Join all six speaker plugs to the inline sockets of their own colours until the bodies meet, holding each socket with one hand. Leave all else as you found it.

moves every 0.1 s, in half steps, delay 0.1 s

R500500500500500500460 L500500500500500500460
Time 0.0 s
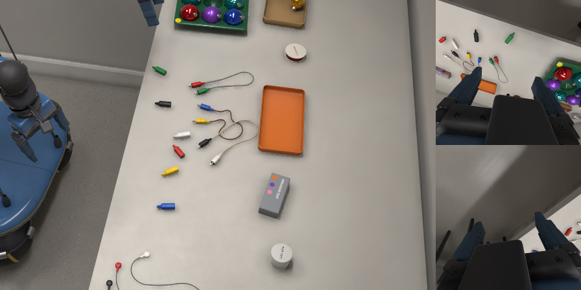C552 R419828495522598502562485577094e341787536 L476804587531594483506516598094e392781628

R505500503503512497460 L502504496496488501460
R515500505505532493460 L502510487487470503460
R523502509508552491500 L504518480478452505500
R530504511512568487460 L505524475472438508460
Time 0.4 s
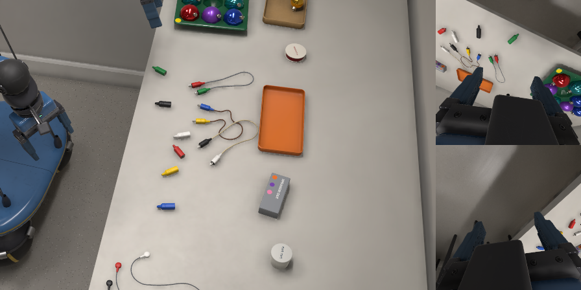C552 R422828496525597501573480565084e340787536 L477806585532593481490523597083e391781628

R534504513517574483460 L505526472468430509460
R536502511521576482469 L505526472468430509471
R536502511523576481500 L507524471467430510500
R534502513524574479500 L507524471465430511500
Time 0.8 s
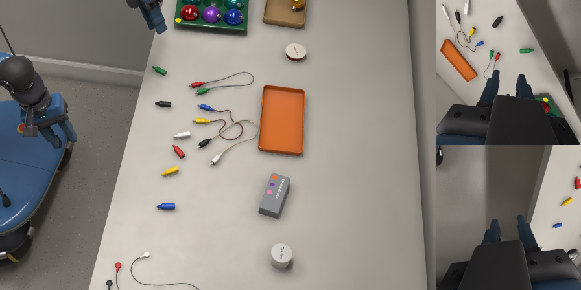C552 R430829498536593497593464512032e339788537 L478812579536590478442541571032e389781628

R534502513527574479500 L507526471464430513500
R536502514530572480500 L505526472464432513500
R537502513532570478500 L505526472462432514500
R536502511533570477500 L508524472462432514500
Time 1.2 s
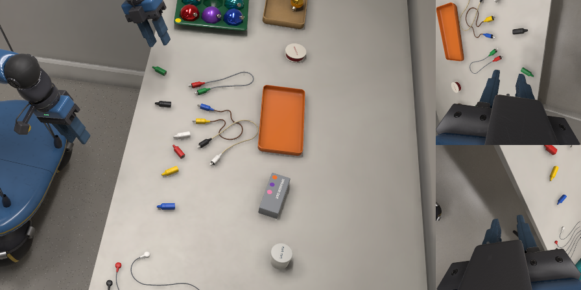C552 R439830501549587492572455447032e337788538 L480819571541587473411545510032e388782627

R534502513536570477500 L508524472460432515500
R534500513537568476500 L505524472460434515500
R534500513539564475500 L505526472459436517500
R534502513540564473500 L507526471457436518500
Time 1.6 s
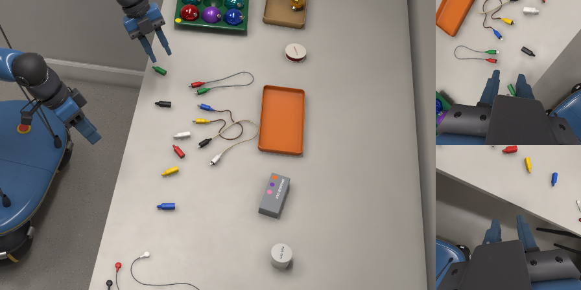C552 R447831504558580487526467409032e337788538 L482825565546583469416528453032e387782626

R534500513542562472500 L507524471457436518500
R534500513545560472500 L505524472457436518500
R532500512543554474500 L505522475460444518500
R525500510536542477500 L504518480468456514500
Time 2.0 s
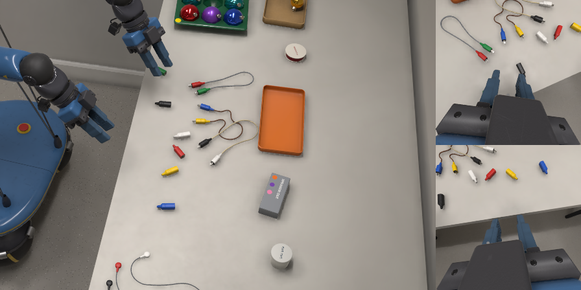C552 R453831507566573484482494402032e337788538 L483830559549580466443501418032e388781624

R515500505522526486500 L502510487479472510500
R504500502509510495500 L499504496491488505500
R501500502502502499500 L499500498
R498500501
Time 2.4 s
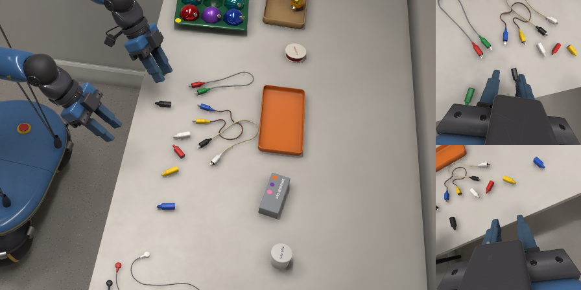C552 R456831508570570482466510406032e338788538 L483832557550579465459486410032e388781623

hold
R500498500
hold
R500498500e500508500 L500498500e500508500
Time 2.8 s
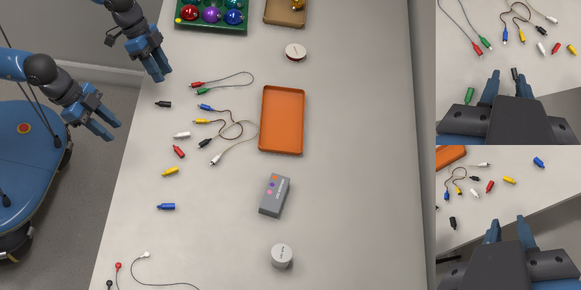C552 R456831508570569482466510406032e338788538 L483832557550579465458486410032e388781623

Re500512500 Le498512501
Re500514500 Le498514501
Re500516500 Le500516500
Re500520500 Le500520500
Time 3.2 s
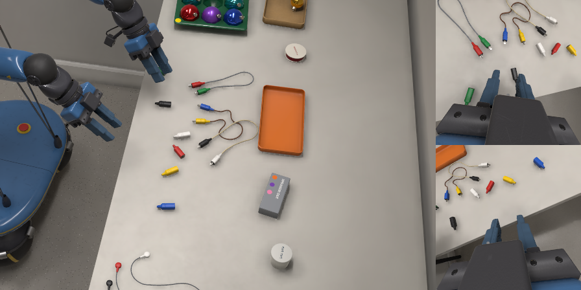C552 R456831508570569482466510406032e338791538 L483832557550579465458486410032e388784623

Re500522500 Le500522500
Re502524499 Le500524500
Re503528500 L500498500e500528500
R500498500e503530500 Le502530499
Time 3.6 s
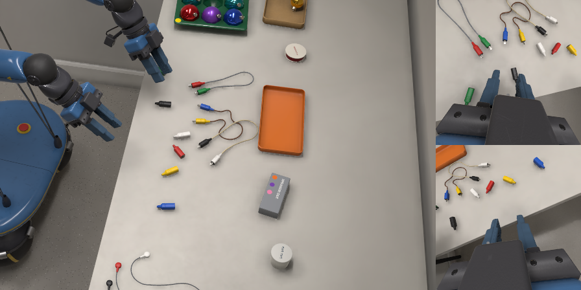C552 R456831508570569482466510406032e338795538 L483832557550579465458486410032e388788623

Re504532499 Le502532499
Re504534499 Le503532497
Re506536498 Le503534497
Re507538499 Le505536496
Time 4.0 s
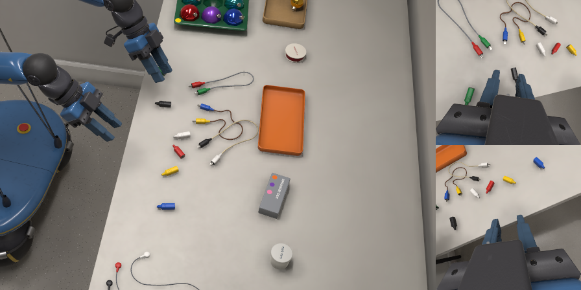C552 R456831508570569482467510406032e339802537 L483832557550579465458486410032e389795623

Re509540498 Le506536495
Re510540497 Le507536496
Re512540498 Le507536496
Re513540497 Le509536495
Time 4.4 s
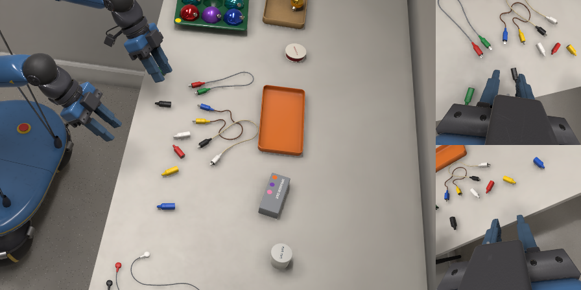C552 R456831508570569482467510406032e340810537 L483831557550579465458486410032e390803622

Re513540497 Le509536495
Re515540495 Le510536494
Re517540496 Le510534494
Re517538496 Le512534492
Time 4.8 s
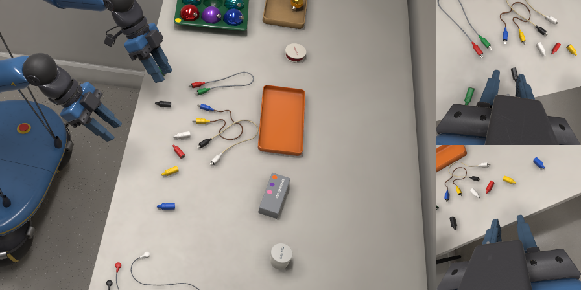C552 R456831508570569482467510406032e343819536 L483831557550579465458486410032e392811621

Re517538496 Le512534492
Re519538494 Le512534492
Re522538495 Le513532491
Re522538495 Le513532491
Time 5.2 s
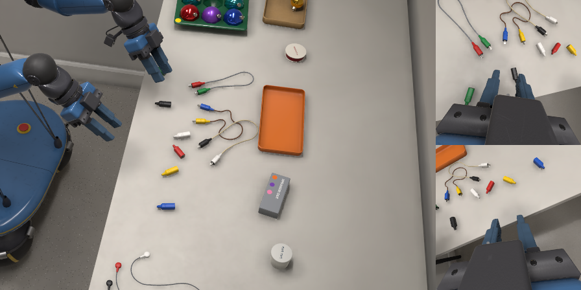C552 R456831508570569482467510406032e347828535 L483831557551579465458486410032e394819619

Re523538493 Le513532491
Re525536495 Le515530490
Re526536494 Le515530490
Re526536494 Le515530490
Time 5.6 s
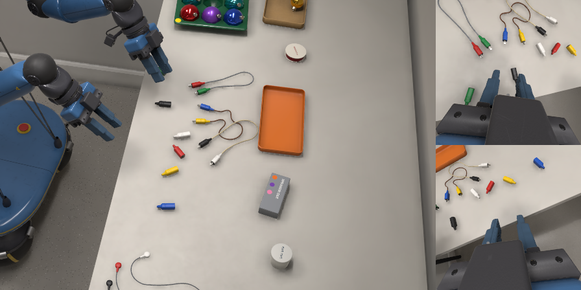C552 R456831508570569482467510406032e354839534 L483832557550579465458486410032e398827616

Re528534492 Le515528490
Re528532492 Le515528490
R500500500e529532494 Le517526489
Re528530492 Le515526490
